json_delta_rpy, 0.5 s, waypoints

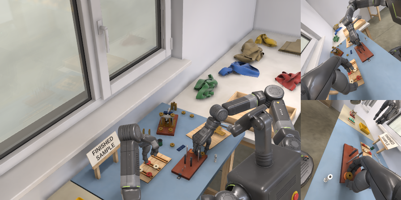R 420 -61 34, 0 1 -100, 15 99 1, 21, tips 15 29 124, 24 65 125, 6 64 125, -10 40 66, -21 40 60. L 452 255 191, 0 0 -100, -25 97 0, 39, tips 15 -20 125, 24 -74 125, 7 -74 126, -10 -40 66, -22 -39 59. Base. Camera -361 931 1167, 64 -54 -54, -67 -75 -4

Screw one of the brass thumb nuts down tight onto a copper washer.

{"right": {"position": {"x": -1.4, "y": -0.9, "z": 0.0}, "rotation": {"roll": -0.5, "pitch": -0.1, "yaw": -35.8}, "grip": 0.02, "thumb": {"thumb_x": 2.4, "thumb_y": 23.0, "thumb_z": -8.2}, "index": {"index_x": -1.2, "index_y": -10.1, "index_z": -3.2}, "middle": {"middle_x": -0.5, "middle_y": -10.0, "middle_z": -4.2}, "ring": {"ring_x": 0.0, "ring_y": 0.0, "ring_z": -4.7}, "little": {"little_x": -0.2, "little_y": 0.1, "little_z": -4.4}}, "left": {"position": {"x": -1.2, "y": -0.1, "z": 0.2}, "thumb": {"thumb_x": -0.2, "thumb_y": 0.0, "thumb_z": 0.1}, "index": {"index_x": 0.0, "index_y": -0.1, "index_z": 0.0}, "ring": {"ring_x": 0.0, "ring_y": 0.1, "ring_z": -0.6}, "little": {"little_x": 0.1, "little_y": -0.2, "little_z": 0.2}}, "base": {"forward": -0.1, "left": 0.0, "turn_left": 0.0}}
